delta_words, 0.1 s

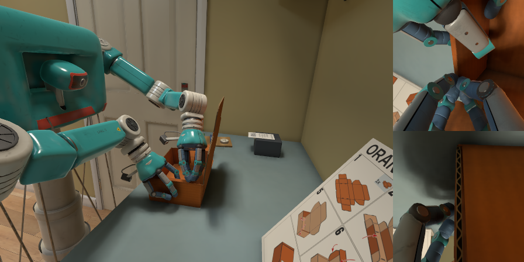R -61 337 484, 61 79 -9, 66 -44 61, 20, tips 0 -14 123, 24 0 123, 0 19 123, -15 0 124. L -6 284 483, 1 83 -55, -51 48 71, 0, tips 0 5 124, 8 0 127, 0 -5 124, -8 0 123. Base. Camera 373, 1 30 95, 100 -2 0

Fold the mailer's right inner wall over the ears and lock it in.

R down 1 tipaway 0 close 20t500516489i474500486m500474484r525500483 L left 1 down 10 away 2 tipaway 1t500493496i485500493m500510494r510500495 B500500500
